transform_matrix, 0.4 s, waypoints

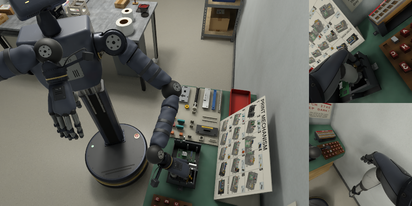R 434 73 476, 0 0 -100, 100 0 0, 96, tips 15 -12 123, 21 106 124, 4 106 125, -13 107 122, -28 104 102. L 558 384 49, -3 3 -100, -43 -90 -2, 0, tips 15 -35 124, 16 -54 126, 7 -45 63, -10 -43 56, -22 -42 51. Base. Camera 861 270 1020, -61 7 -79, 22 97 -8
right matrix: 0.000 1.000 0.000 0.434 1.000 0.000 0.000 0.073 0.000 0.000 -1.000 0.476; gripper: 0.096; thumb: 0.015 -0.012 0.123; index: 0.021 0.106 0.124; middle: 0.004 0.106 0.125; ring: -0.013 0.107 0.122; little: -0.028 0.104 0.102
left matrix: 0.904 -0.426 -0.032 0.558 -0.425 -0.905 0.034 0.384 -0.043 -0.017 -0.999 0.049; gripper: 0.000; thumb: 0.015 -0.035 0.124; index: 0.016 -0.054 0.126; middle: 0.007 -0.045 0.063; ring: -0.010 -0.043 0.056; little: -0.022 -0.042 0.051
base: 0.000 0.000 0.000

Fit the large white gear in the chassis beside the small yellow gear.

left matrix: 0.904 -0.426 -0.031 0.558 -0.425 -0.904 0.034 0.384 -0.043 -0.017 -0.999 0.045; thumb: 0.017 -0.044 0.121; index: 0.018 -0.046 0.123; little: -0.021 -0.041 0.051
